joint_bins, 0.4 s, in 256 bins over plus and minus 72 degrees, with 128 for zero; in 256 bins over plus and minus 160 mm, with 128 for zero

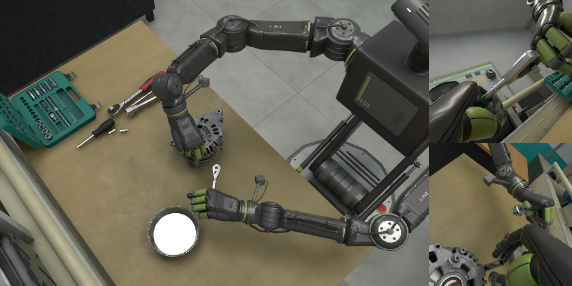R joints 85 50 -73 68 114 -83 -62, 549 -289 897, 2 -1 -100, 18 98 -1, 20, tips 14 29 124, 24 64 125, 7 64 125, -10 41 63, -21 39 57. L joints 70 6 -86 61 99 20 -29, 663 -167 905, 63 -63 -46, -30 35 -89, 0, tips 24 -67 106, 21 -45 62, 6 -40 64, -10 -39 62, -18 -34 50. Torso joints 298. Camera 855 181 1968, -30 -37 -88, -76 65 -1

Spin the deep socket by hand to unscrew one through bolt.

134 146 115 169 89 163 225 54 128 128 128 128 127 128 128 127 128 128 128 130 128 128 129 128 128 128 128 128 128 128 0 128 128 128 128 128 128 128 128 128 128 128 128 128 128 128 128
